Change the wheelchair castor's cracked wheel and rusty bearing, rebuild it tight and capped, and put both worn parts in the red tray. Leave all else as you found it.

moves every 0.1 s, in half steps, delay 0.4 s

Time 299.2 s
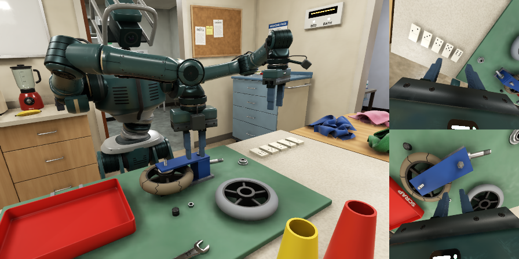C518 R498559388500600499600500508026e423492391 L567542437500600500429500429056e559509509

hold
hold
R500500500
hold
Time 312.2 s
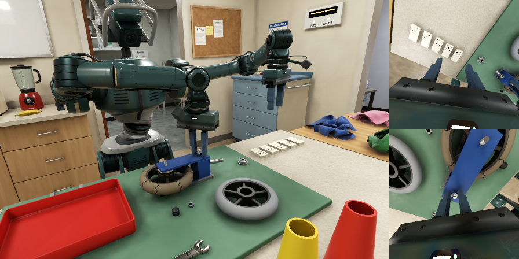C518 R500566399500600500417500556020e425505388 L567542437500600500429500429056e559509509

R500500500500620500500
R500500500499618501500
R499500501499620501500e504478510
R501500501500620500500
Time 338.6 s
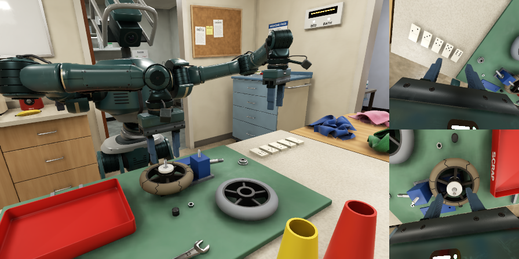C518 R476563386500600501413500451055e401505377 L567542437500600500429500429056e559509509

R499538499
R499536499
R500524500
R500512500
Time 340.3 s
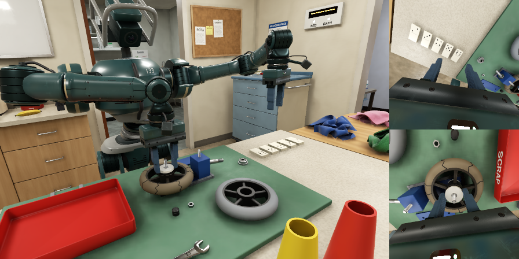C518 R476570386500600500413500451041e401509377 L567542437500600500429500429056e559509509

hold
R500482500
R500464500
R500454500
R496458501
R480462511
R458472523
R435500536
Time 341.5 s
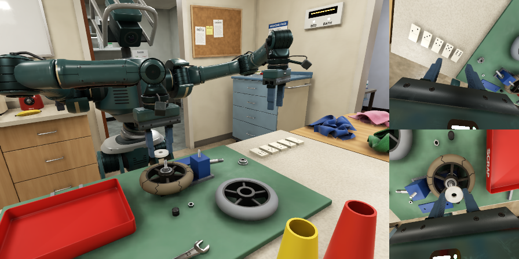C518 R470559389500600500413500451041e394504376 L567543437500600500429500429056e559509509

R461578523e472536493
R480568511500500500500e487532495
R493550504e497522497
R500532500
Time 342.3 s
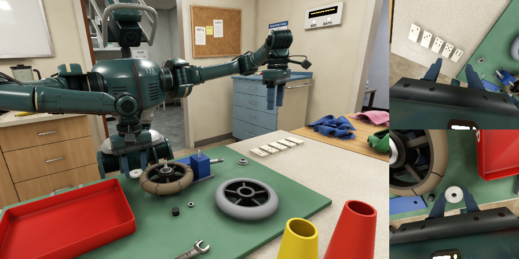C518 R450583400500600500413500451041e381514374 L567543437500600500429500429056e559509509

hold
hold
R501472499
R504442496500500500496
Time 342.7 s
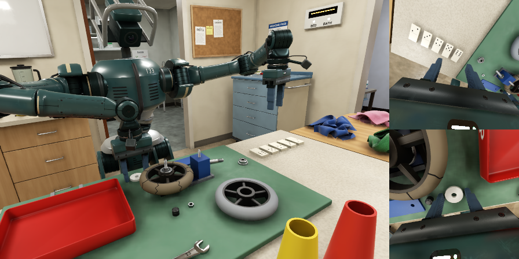C518 R450585400500600500413500451050e381514374 L567542437500600500429500429056e559509509

R520418489
R540412479
R563420465
R578438457
R588454450
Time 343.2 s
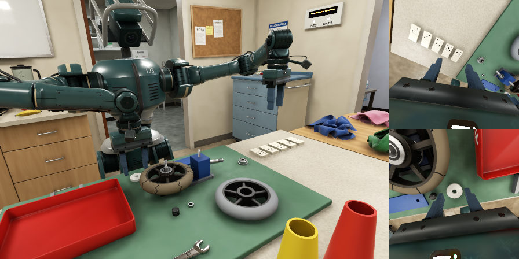C518 R452574399500600500413500451046e381510374 L567542437500600500429500429056e559509509

R586472452e573486514
R561510465
R532538481
R510536493
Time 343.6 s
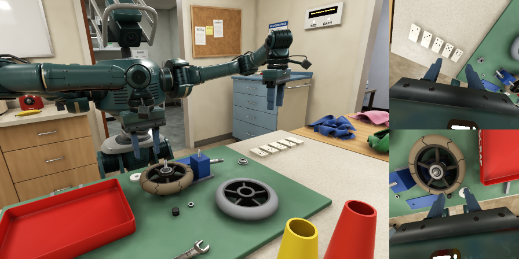C518 R467560390500600500413500451046e393504376 L567542437500600500429500429056e559509509

hold
R500502500
hold
R500504500
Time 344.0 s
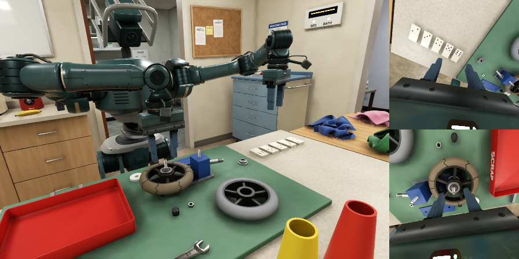C518 R476564386500600500413500451046e401506377 L567543437500600500429500429056e559509509

R500522500
R499538501
R499534501
R500518500
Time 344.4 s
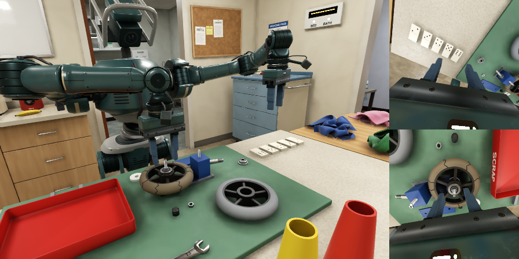C518 R476564386500600500413500451046e401506377 L567542437500600500429500429056e559509509

R500510500
R500508500
hold
hold
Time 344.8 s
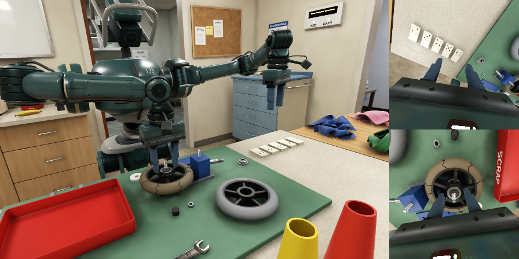C518 R476571386500600500413500451046e401509377 L567542437500600500429500429056e559509509

R500500500500500500460
R500500500500500500460
R500500500500500500460
hold
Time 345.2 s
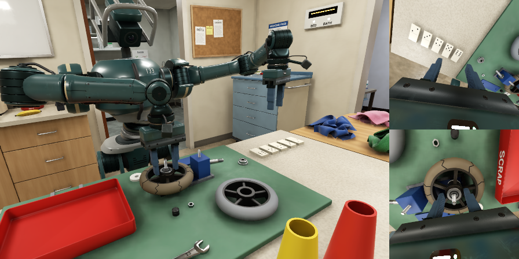C518 R476572386500600500413500451046e401510377 L567542437500600500429500429056e559509509

hold
hold
R500484500
R500468500
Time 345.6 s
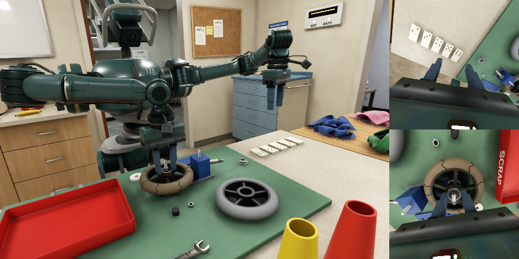C518 R476572386500600500413500451033e401510377 L567542437500600500429500429056e559509509

R500458500
R500460500
R500458497
R499460496
R495464477
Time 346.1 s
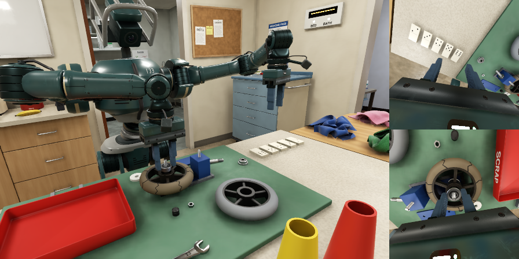C518 R476566386500600500413500451033e401507377 L567542437500600500429500429056e559509509

R490474454
R485504432
R481534416
R482556413
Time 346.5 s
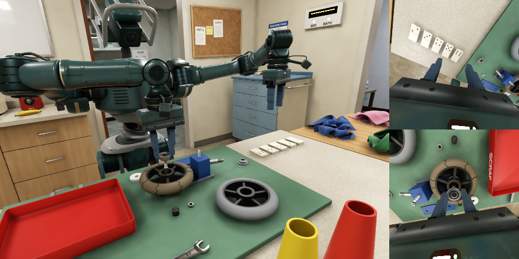C518 R476558384500600500413500450033e400504378 L567542437500600500429500429056e559509509

R483566420
R488574440
R493578460
R495566480
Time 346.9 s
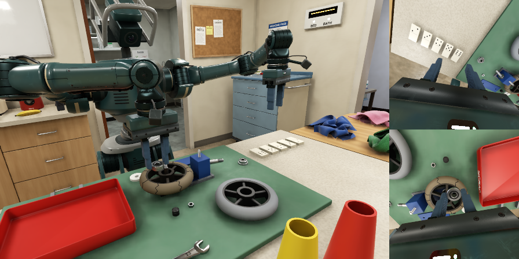C518 R472563367500600500413500451033e397508376 L567542437500600500429500429056e559509509

R499548493e500516500
R500530500
R501516501500500500510
R501508501500500500509
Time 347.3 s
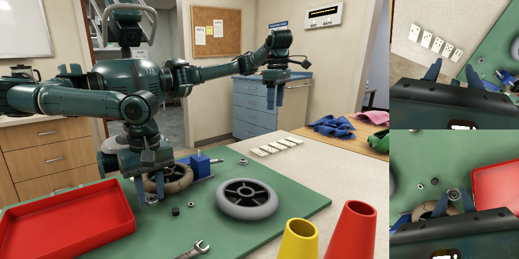C518 R471578358500600500413500451033e397516375 L567543437500600500429500429056e559509509

R500504500
hold
hold
hold
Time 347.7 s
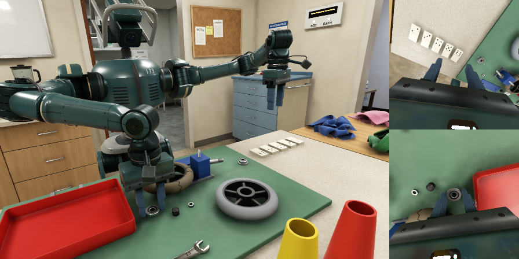C518 R471583358500600500413500451042e398517375 L567542437500600500429500429056e559509509

R500472500
R501442504500500500514
R505416520
R509410541
R515422568
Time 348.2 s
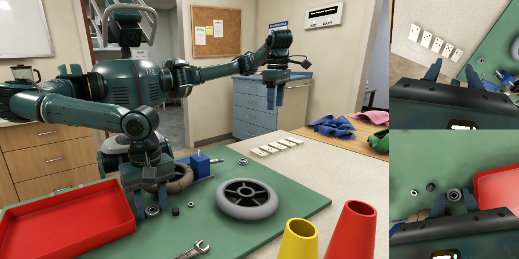C518 R471581358500600500413500451042e397517375 L567543437500600500429500429056e559509509

R518442590
R522468600
R521488598
R515522566
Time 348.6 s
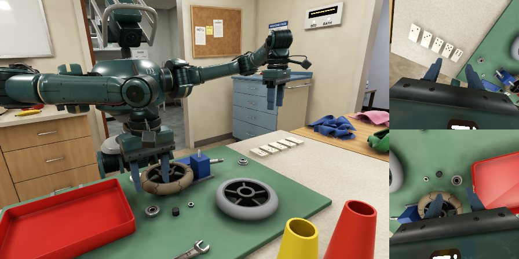C518 R472563366500600500413500451056e397508376 L567542437500600500429500429056e559509509

R506546527e507514499
R500538506
R500514500
R500502500
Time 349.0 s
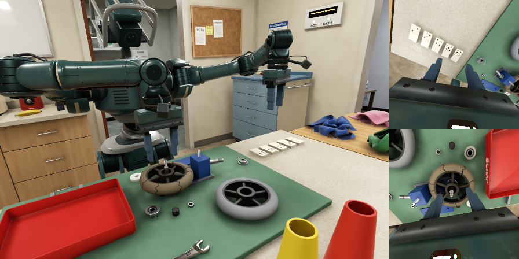C518 R476561385500600499413500450056e401505377 L567542437500600500429500429056e559509509

hold
R500504500
R499520499
R499538499
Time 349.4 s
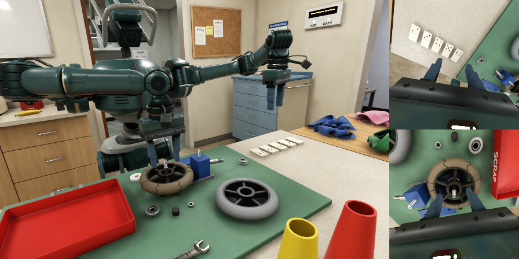C518 R476566386500600500413500451056e401507377 L567542437500600500429500429056e559509509

R500536500
R500522500
R500510500
R501506499
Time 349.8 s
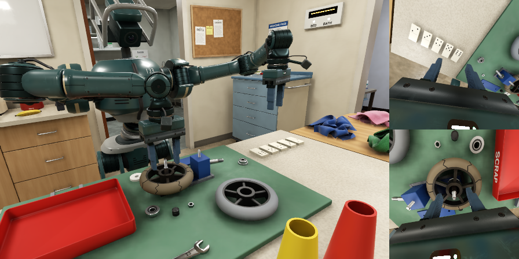C518 R476570386500600500413500451056e401509377 L567543437500600500429500429056e559509509

R501504499
R500502500
hold
R500500500501500499460
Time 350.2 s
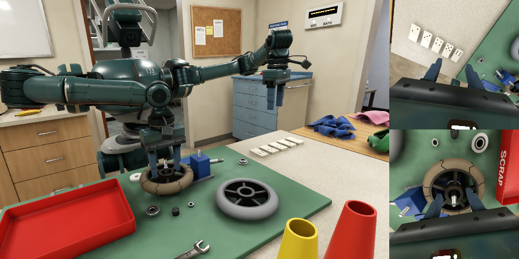C518 R476573386500600500413500451056e401511377 L567542437500600500429500429056e559509509

R500500500501500499460
R500500500500500500460
R500500500500500500460
R500500500500500500490
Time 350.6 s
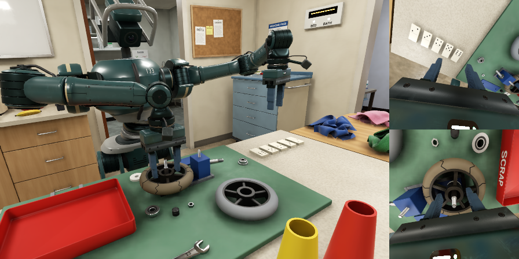C518 R476573385500600500413500451051e401511377 L567542437500600500429500429056e559509509

R500500500500500500490
R500500500500500500490
hold
hold
hold
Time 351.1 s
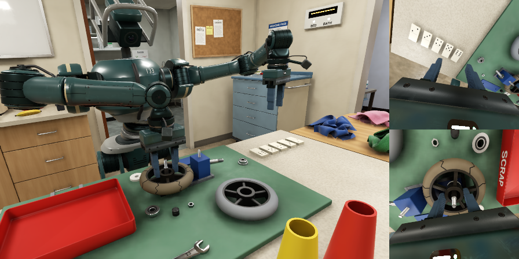C518 R476573385500600500413501451043e401511376 L567542437500600500429500429056e559509509

hold
R500482500
R500466500
R500454500
R500450500
R500452500
R500452500
R500454500
R497454497
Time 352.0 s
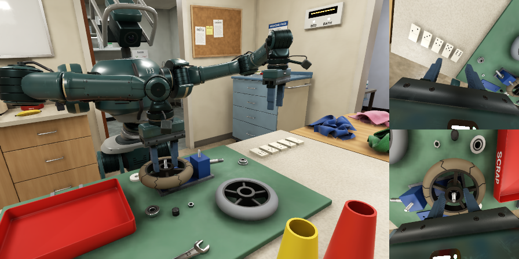C518 R476567386500600500413501451043e401507377 L567542437500600500429500429056e559509509

R479456487
R457460472
R432480457e432490492
R417504446e417502490
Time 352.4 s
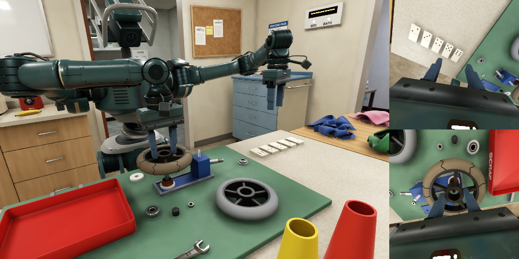C518 R476557385500600500413501450043e400503378 L567542437500600500429500429056e559509509

R410518442e413516492
R407522442e412518497
R407522442
R407520442
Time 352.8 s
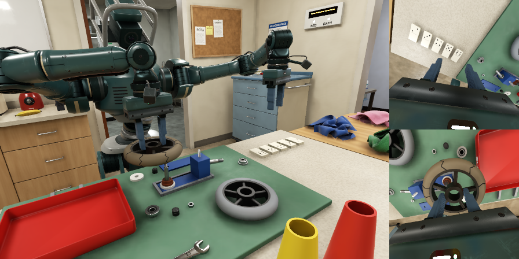C518 R465551378501600500413501450043e387501376 L567543437500600500429500429056e559509509

R408520443
R410520442
R410520442
R415522445e441512519
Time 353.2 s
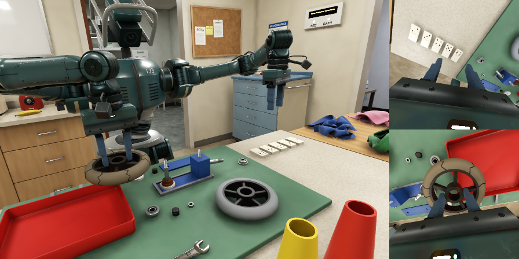C518 R446556366501600500413501450043e368506376 L567543437500600500429500429056e559509509

R432528457
R456530470
R479522487
hold
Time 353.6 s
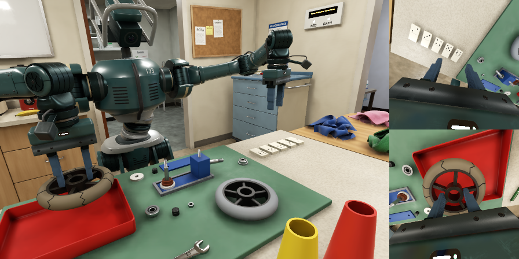C518 R427561353501600501413501450043e354510380 L567543437500600500429500429056e559509509

R500498500
hold
R500502500
R504522499
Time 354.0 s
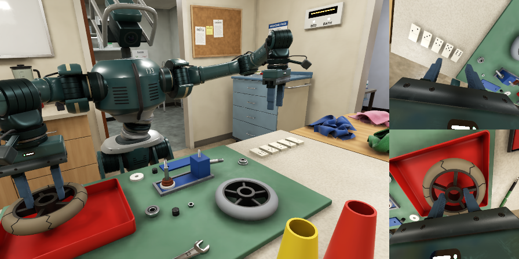C518 R419566347501600500413501450043e350512381 L567542437500600500429500429056e559509509

R509542497500498503500
R509548497
R504542499500500500500
R500526500
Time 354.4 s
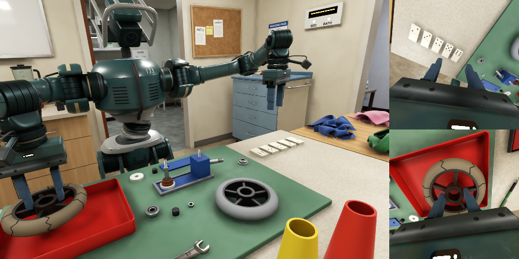C518 R419568347501600500413501450043e351513381 L567542437500600500429500429056e559509509

R499514501500500500510
R501504501500500500508
hold
hold
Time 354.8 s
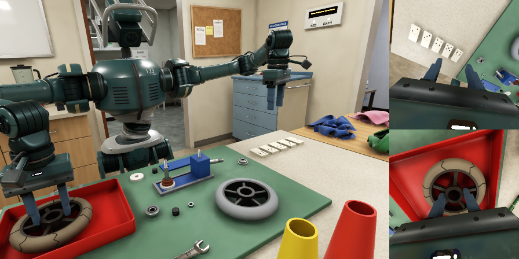C518 R420577347500600500413500450043e352516380 L567542437500600500429500429056e559509509

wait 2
R504478502
R511456506500500500494
R536448524
R561458542e536476488
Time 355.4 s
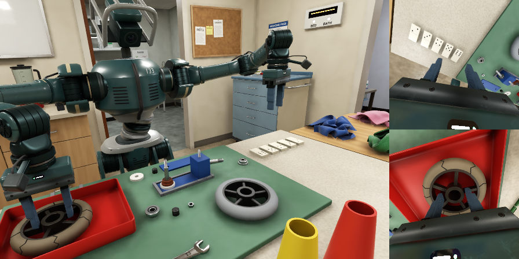C518 R420577347500600500413500450051e352516380 L567543437500600500429500429056e559509509

R578468551e551476485
R580478553e557480485
R582482555
R583480556
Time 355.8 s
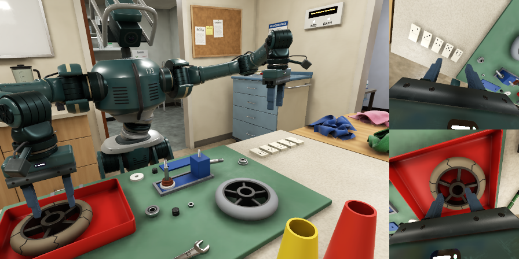C518 R425569350500600500413500450051e356512379 L567542437500600500429500429056e559509509

R586480556
R585480555
R585482555499502499500
R583482554
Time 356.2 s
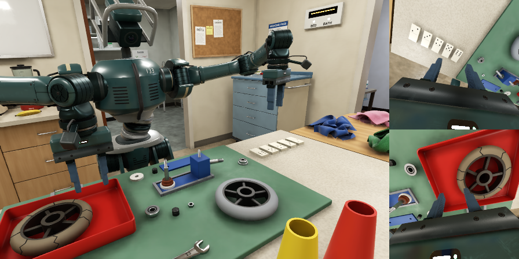C518 R442564362499600500413500450045e370508376 L567542437500600500429500429056e559509509

R583482556e582482508
R580492553e580486512
R562524543
R540556528
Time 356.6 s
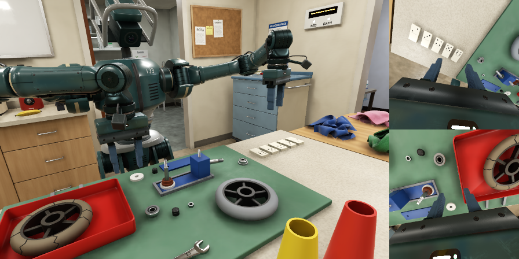C518 R460560374500600500413499451045e387506375 L567542437500600500429500429056e559509509

R519566512501500499500
R506558503
R500534500
R499512501
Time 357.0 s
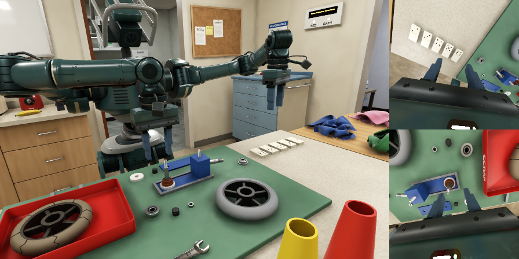C518 R475562385499600500413499451045e400507377 L567543437500600500429500429056e559509509

hold
R499500499
R499502499
R499520499
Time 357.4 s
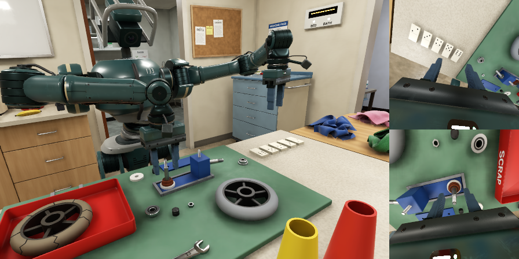C518 R476572386500600500413500451045e401511377 L567542437500600500429500429056e559509509

R500538500
R500540500
R500532500
R499522501
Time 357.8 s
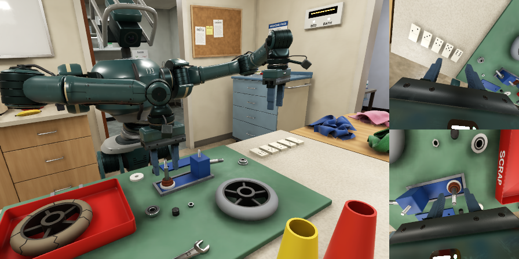C518 R476572386500600500413500451045e401511376 L567542437500600500429500429056e559509509

R500512500
R500504500
R500502500
R500500500500500500460
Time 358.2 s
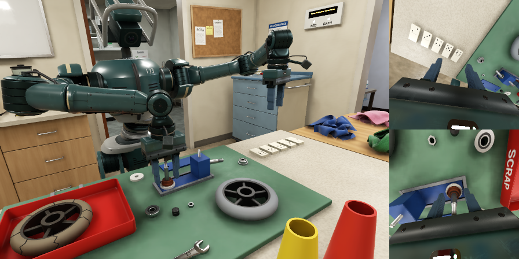C518 R476580386500600500413500451045e402515376 L567542437500600500429500429056e559509509

R500500500500500500460
R500500500500500500460
R500500500500500500463
hold
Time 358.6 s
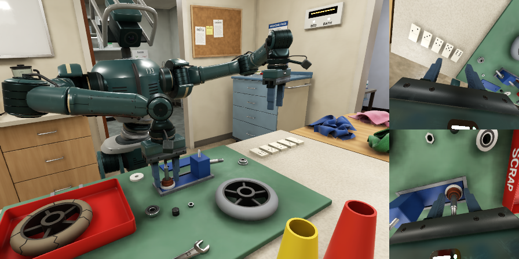C518 R476581386500600500413500451045e402515376 L567542437500600500429500429056e559509509

hold
hold
hold
R500480500
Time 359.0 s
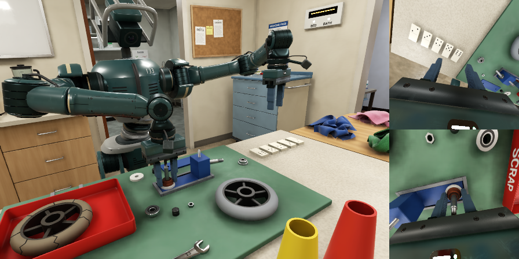C518 R476581386500600500413500451033e402515376 L567542437500600500429500429056e559509509

R500462500
R500452500500504500500
R500452500500508500500
R501450499500512500500
R499450499500512500500
R499452499500510500500e498468504
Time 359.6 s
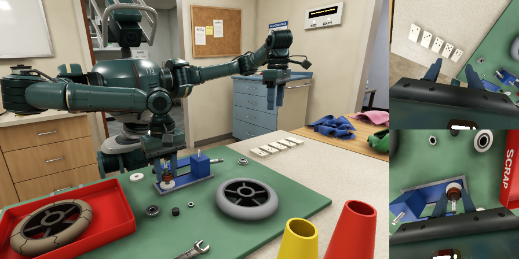C518 R476575386500600500412500452033e401512376 L567542437500600500429500429056e559509509

R496454498500512500500
R476460492500514500500
R452470484500518500500
R424494475500520500500
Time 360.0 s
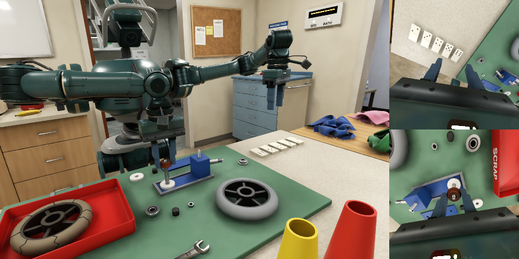C518 R476564385500600500409500459033e400507377 L567542437500600500429500429056e559509509

R408518469500524500500
R401530467501526501500
R402532469500526503500
R402532469499524501500
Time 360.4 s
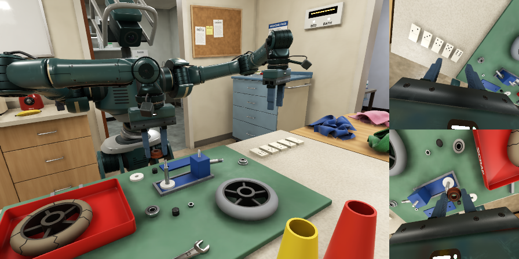C518 R467558382500600500404500471033e391504376 L567543437500600500429500429056e559508509

R406532470500522500500e412514514
R426534476500520500500
R452534484500516500500
R476524492
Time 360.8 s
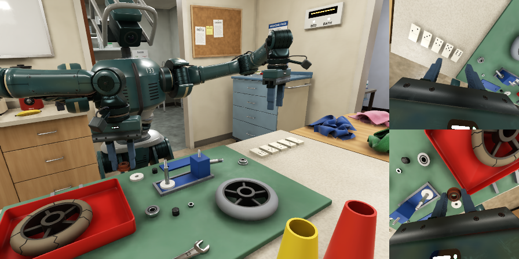C518 R446565375500600500401500489033e370508376 L567543437500600500429500429056e559508509

hold
R500500500
hold
R500504500
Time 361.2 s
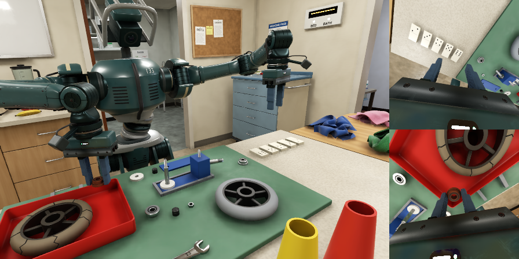C518 R434572371501600500400501500033e359511378 L567542437500600500429500429056e559509509

R500524503500502500500
R498546504
R498552504
R500544503
R501528501
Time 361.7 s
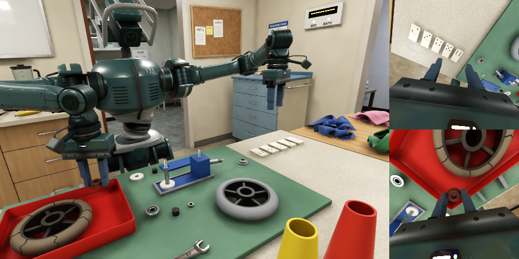C518 R434573371500600500400500500033e359512378 L567542437500600500429500429056e559509509

R500514500500500500510
R500504500500500500509
R500502500
hold
